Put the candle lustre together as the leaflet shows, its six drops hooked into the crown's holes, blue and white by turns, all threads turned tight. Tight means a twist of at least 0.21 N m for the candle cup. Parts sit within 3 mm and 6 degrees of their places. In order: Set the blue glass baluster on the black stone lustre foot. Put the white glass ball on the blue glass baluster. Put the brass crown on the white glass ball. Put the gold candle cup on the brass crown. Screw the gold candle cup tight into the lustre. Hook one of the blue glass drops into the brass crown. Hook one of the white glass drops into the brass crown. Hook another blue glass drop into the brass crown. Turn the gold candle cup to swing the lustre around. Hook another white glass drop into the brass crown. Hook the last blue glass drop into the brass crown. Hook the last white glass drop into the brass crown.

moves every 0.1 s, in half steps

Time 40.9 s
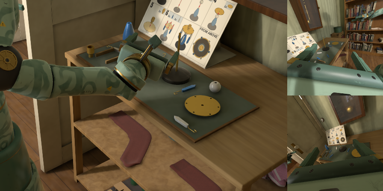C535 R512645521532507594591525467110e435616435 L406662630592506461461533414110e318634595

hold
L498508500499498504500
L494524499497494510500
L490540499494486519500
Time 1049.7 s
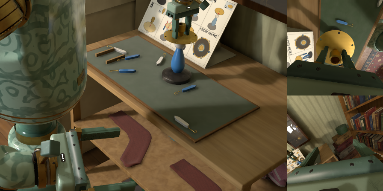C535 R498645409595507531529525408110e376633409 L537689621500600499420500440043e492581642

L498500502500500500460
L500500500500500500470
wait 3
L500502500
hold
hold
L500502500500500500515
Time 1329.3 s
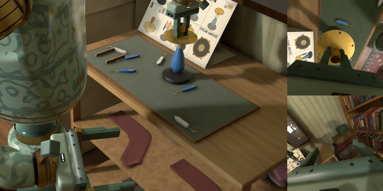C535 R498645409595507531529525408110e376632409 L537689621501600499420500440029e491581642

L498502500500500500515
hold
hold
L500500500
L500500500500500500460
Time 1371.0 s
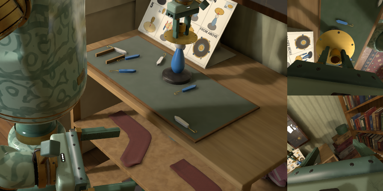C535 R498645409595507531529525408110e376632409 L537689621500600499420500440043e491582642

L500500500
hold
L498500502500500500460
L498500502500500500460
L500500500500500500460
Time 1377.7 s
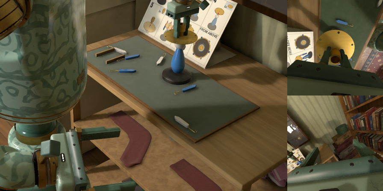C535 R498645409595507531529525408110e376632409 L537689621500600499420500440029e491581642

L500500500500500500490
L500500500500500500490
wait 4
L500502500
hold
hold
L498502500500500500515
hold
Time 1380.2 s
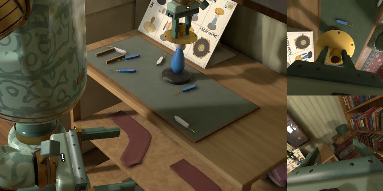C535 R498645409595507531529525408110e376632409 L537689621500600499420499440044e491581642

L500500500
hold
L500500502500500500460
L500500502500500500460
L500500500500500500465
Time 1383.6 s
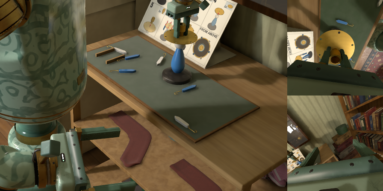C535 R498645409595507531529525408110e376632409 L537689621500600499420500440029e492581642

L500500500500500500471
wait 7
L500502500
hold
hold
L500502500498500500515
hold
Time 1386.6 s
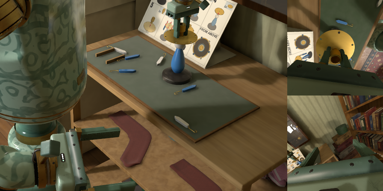C535 R498645409595507531529525408110e376632409 L537689621500600499420499440029e491581642

hold
hold
hold
L500500502500500500460
L500500502500500500460
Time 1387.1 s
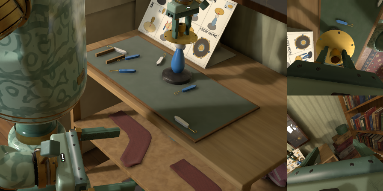C535 R498645409595507531529525408110e376632409 L537689621500600499420499440032e492581642

L498500500500500500468
hold
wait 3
L500502500
hold
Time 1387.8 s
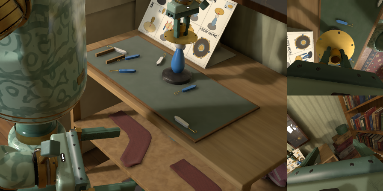C535 R498645409595507531529525408110e376632409 L537689621500600499420500440029e492581642

hold
L500502500500500500515
hold
L498500500
hold
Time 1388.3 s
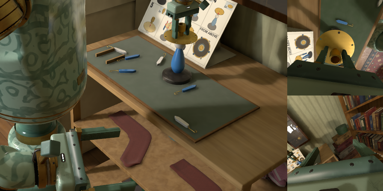C535 R498645409595507531529525408110e376632409 L537689621500600499420500440044e492581642

hold
hold
L500500500500500500460
L500500500500500500460
L500500500500500500464
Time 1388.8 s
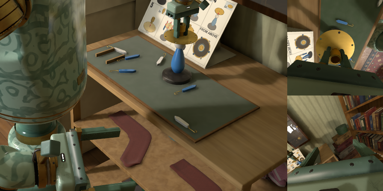C535 R498645409595507531529525408110e376632409 L537689621500600499420500440029e492581642

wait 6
L500502500
hold
hold
hold
L500502500500500500515
hold
L500500500
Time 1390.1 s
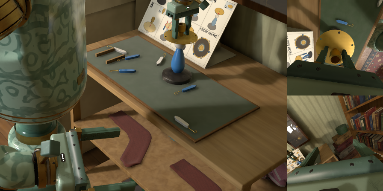C535 R498645409595507531529525408110e376632409 L537689621500600499420500440044e492581642

hold
L500500500500500500460
L500500500500500500460
L500500500500500500461
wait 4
L500502500
hold
hold
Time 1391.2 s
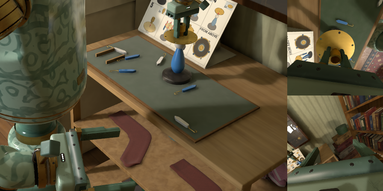C535 R498645409595507531529525408110e376632409 L537689621500600499420500440029e492581642

L500502500500500500515
hold
L498500500
hold
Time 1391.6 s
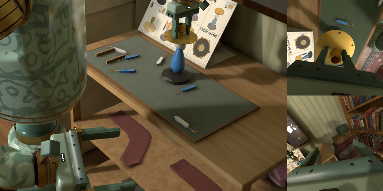C535 R498645409595507531529525408110e376632409 L537689621500600499420500440044e492581642

hold
hold
L500500502500500500460
L500500502500500500460
L500500500500500500464
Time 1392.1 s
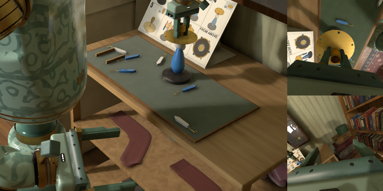C535 R498645409595507531529525408110e376632409 L537689621500600499420500440029e492581642

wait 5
L500502500
hold
hold
L500502500500500500515
hold
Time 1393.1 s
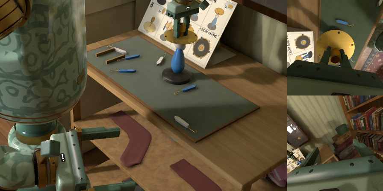C535 R498645409595507531529525408110e376632409 L537689621500600499420500440042e492581642

L500500500
hold
hold
L498500500500500500460
L498500500498500500460
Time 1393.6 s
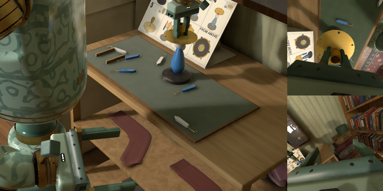C535 R498645409595507531529525408110e376632409 L537689621500600499420500440029e492581642

L500500500498500500471
hold
L500500500500500500500
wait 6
L500502500
hold
hold
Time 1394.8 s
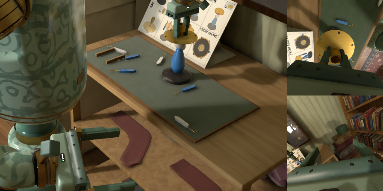C535 R498645409595507531529525408110e376632409 L537689621500600499420500440029e492581642

L500502500500500500515
Le495504505
L498500500
hold
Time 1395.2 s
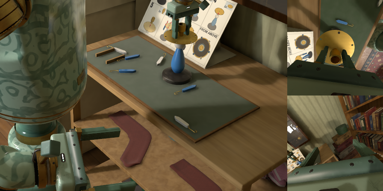C535 R498645409595507531529525408110e376632409 L537689621500600499420500440044e491582642

hold
L500500500500500500460
L500500500500500500460
L500500500500500500471
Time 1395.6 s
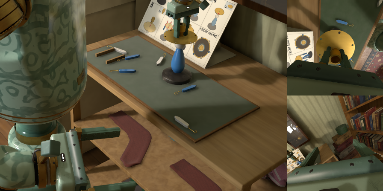C535 R498645409595507531529525408110e376632409 L537689621500600499420500440029e491582642

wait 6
L500502500
hold
hold
L500502500500500500515
hold
L500500500
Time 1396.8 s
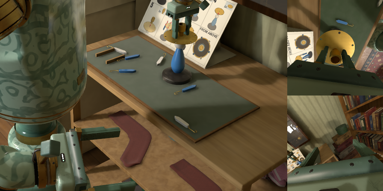C535 R498645409595507531529525408110e376632409 L537689621500600499420500440044e491582642

hold
hold
L500500500500500500460
L500500500500500500460
L500500500500500500465
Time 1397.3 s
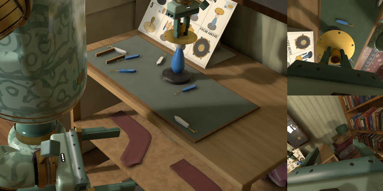C535 R498645409595507531529525408110e376632409 L537689621500600499420500440029e491582642

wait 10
L500502500500500500515
hold
L500500500
hold
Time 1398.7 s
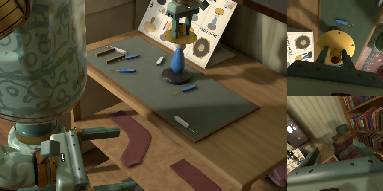C535 R498645409595507531529525408110e376632409 L537689621500600499420500440044e491582642

L498500502498500500460
L498500502500500500460
L498500500500500500470
hold
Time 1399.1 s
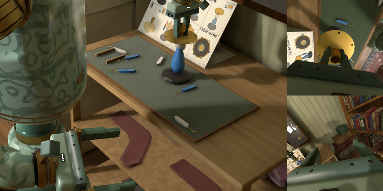C535 R498645409595507531529525408110e376632409 L537689621500600499420499440029e491582642

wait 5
L500502500
hold
hold
hold
L500502500500500500515
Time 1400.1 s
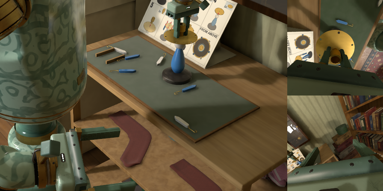C535 R498645409595507531529525408110e376632409 L537689621500600499420499440029e491582642

L500500500
hold
hold
L500500500500500498460
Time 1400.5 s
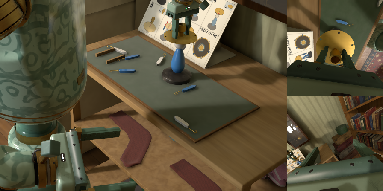C535 R498645409595507531529525408110e376632409 L537689621500600499420500440043e491582642

L500500500500500498460
L498500500500500500470
hold
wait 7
L498502500500500500515
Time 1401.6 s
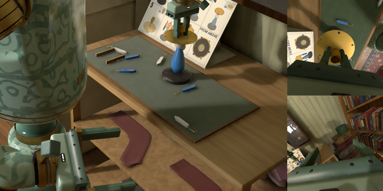C535 R498645409595507531529525408110e376632409 L537689621501600499420500440029e491582642

hold
L498500502
L500500502
L502500500500500500460
